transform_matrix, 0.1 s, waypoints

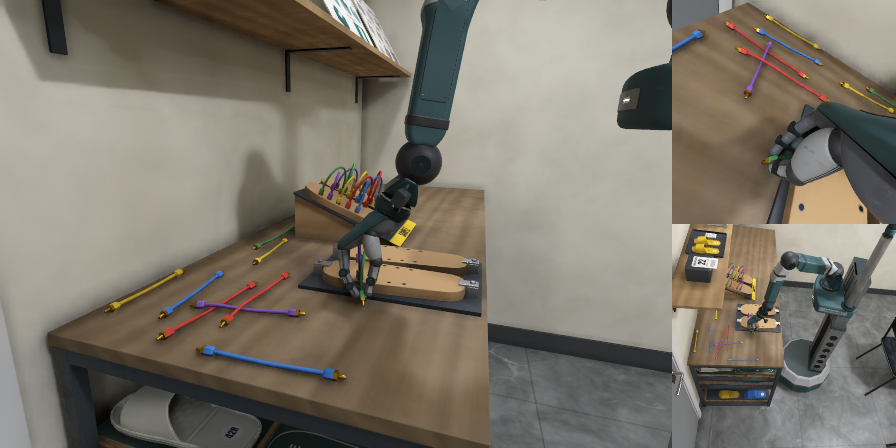R 497 233 26, -22 19 -96, 98 6 -21, 3, tips 16 38 124, 24 58 126, 6 56 125. Base. Camera 219 822 307, 48 -84 -25, -87 -50 1
matrix: -0.022 0.976 -0.216 0.497 0.979 0.065 0.191 0.233 0.200 -0.207 -0.957 0.026; gripper: 0.003; thumb: 0.016 0.038 0.124; index: 0.024 0.058 0.126; middle: 0.006 0.056 0.125
base: 0.000 0.000 0.000

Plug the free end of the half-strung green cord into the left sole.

matrix: -0.018 0.976 -0.217 0.498 0.979 0.061 0.192 0.232 0.201 -0.209 -0.957 0.039; gripper: 0.000; thumb: 0.016 0.048 0.121; index: 0.023 0.052 0.124; middle: 0.006 0.051 0.123
